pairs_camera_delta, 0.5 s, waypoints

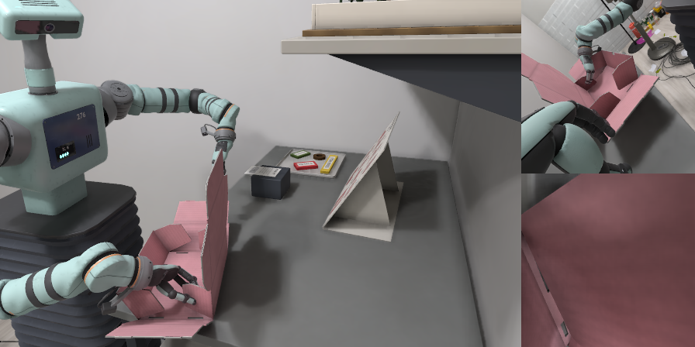R -140 262 786, 80 60 -1, 23 -29 93, 0, tips 15 29 103, 17 39 103, 4 37 101. L -118 17 1122, 7 92 39, 12 -40 91, 36, tips 13 -16 104, 18 -64 105, 4 -66 105. Base. Camera 578, -3 -92 -39

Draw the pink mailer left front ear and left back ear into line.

R: position x=+3 y=-7 z=+24 rotation rx=+0.4 ry=+6.3 rz=+2.9 thumb thumb_x=+5 thumb_y=+32 thumb_z=-18 index index_x=-2 index_y=-21 index_z=-14 middle middle_x=+1 middle_y=-10 middle_z=-7 | L: position x=-27 y=+21 z=-61 rotation rx=+0.8 ry=+10.4 rz=-15.9 grip=+8 thumb thumb_x=+0 thumb_y=+5 thumb_z=+0 index index_x=+0 index_y=-4 index_z=+0 middle middle_x=+0 middle_y=-2 middle_z=+1 | base forward=-1 left=+0 turn_left=+0.0
